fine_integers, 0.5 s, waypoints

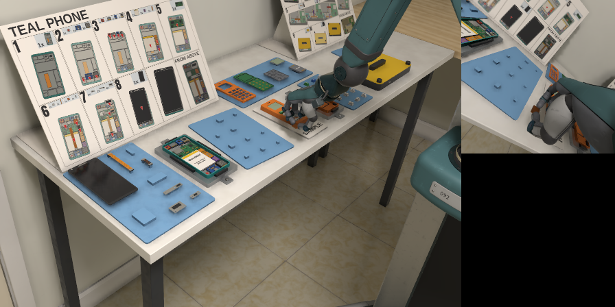R 21 -452 848, 0 0 -100, -12 -99 0, 4, tips 18 33 106, 18 60 108, 6 44 64. Base. Camera 926 142 1507, -61 -55 -58, -70 71 7
2074,-45189,84765,-31348,1869,7,424,1773,3280,10639,1812,5962,10770,629,4446,6431,0,0,0

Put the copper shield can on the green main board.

2166,-45174,84748,-31348,1866,2,0,1765,3555,10495,1818,5598,10604,630,4448,6421,-4649,-192,821
